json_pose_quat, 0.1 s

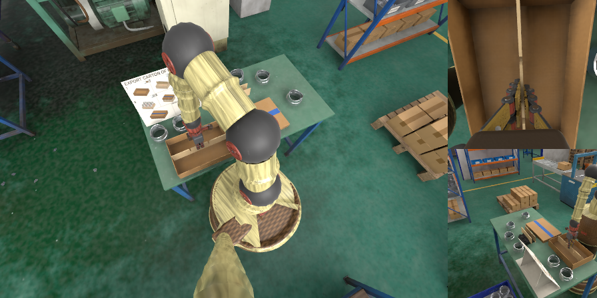R 440 4 76, -1 0 -100, 97 -23 -1, 4. Base. Camera 23 155 1018, 30 -24 -92, -62 -78 0
{"arm": {"position": [0.440, 0.004, 0.076], "rotation": [0.002, -0.786, -0.619, 0.003], "gripper": 0.004}, "base": [0.000, 0.000, 0.000]}

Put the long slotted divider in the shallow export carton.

{"arm": {"position": [0.441, 0.004, 0.061], "rotation": [0.001, -0.786, -0.619, 0.001], "gripper": 0.000}}
